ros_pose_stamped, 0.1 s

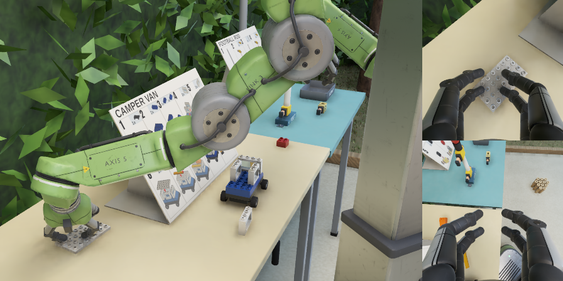R 500 -233 260, 40 -41 -82, -71 -71 0, 32, tips 18 -24 147, 18 24 147, -18 24 147, -18 -24 146. L 365 505 32, 57 -12 -81, -21 -98 0, 29, tips 18 23 147, 18 -23 147, -18 -22 146, -18 22 146. Base. Camera -550 600 629, 83 -39 -40, -42 -91 0
right_pose: {position: {x: 0.4998, y: -0.2329, z: 0.2597}, orientation: {x: 0.881, y: -0.366, z: 0.277, w: 0.115}}
right_gripper: {position: 0.0317}
right_thumb: {thumb_x: 0.0184, thumb_y: -0.0238, thumb_z: 0.1466}
right_index: {index_x: 0.0184, index_y: 0.0239, index_z: 0.1467}
right_middle: {middle_x: -0.0184, middle_y: 0.0240, middle_z: 0.1468}
right_ring: {ring_x: -0.0184, ring_y: -0.0245, ring_z: 0.1464}
left_pose: {position: {x: 0.3653, y: 0.5050, z: 0.0317}, orientation: {x: 0.947, y: -0.101, z: 0.305, w: 0.031}}
left_gripper: {position: 0.0291}
left_thumb: {thumb_x: 0.0184, thumb_y: 0.0225, thumb_z: 0.1467}
left_index: {index_x: 0.0184, index_y: -0.0226, index_z: 0.1467}
left_middle: {middle_x: -0.0184, middle_y: -0.0224, middle_z: 0.1464}
left_ring: {ring_x: -0.0184, ring_y: 0.0217, ring_z: 0.1462}
base: {forward: 0.0000, left: 0.0000, turn_left: 0.000}

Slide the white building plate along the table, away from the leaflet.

right_pose: {position: {x: 0.4998, y: -0.2327, z: 0.2598}, orientation: {x: 0.881, y: -0.366, z: 0.278, w: 0.114}}
right_thumb: {thumb_x: 0.0184, thumb_y: -0.0236, thumb_z: 0.1467}
right_index: {index_x: 0.0184, index_y: 0.0242, index_z: 0.1468}
right_middle: {middle_x: -0.0184, middle_y: 0.0243, middle_z: 0.1461}
right_ring: {ring_x: -0.0184, ring_y: -0.0243, ring_z: 0.1463}
left_pose: {position: {x: 0.3426, y: 0.4882, z: 0.0299}, orientation: {x: 0.947, y: -0.102, z: 0.304, w: 0.032}}
left_gripper: {position: 0.0292}
left_thumb: {thumb_x: 0.0184, thumb_y: 0.0222, thumb_z: 0.1464}
left_index: {index_x: 0.0184, index_y: -0.0228, index_z: 0.1467}
left_middle: {middle_x: -0.0184, middle_y: -0.0226, middle_z: 0.1465}
left_ring: {ring_x: -0.0184, ring_y: 0.0247, ring_z: 0.1473}
base: {forward: -0.0001, left: 0.0000, turn_left: 0.000}
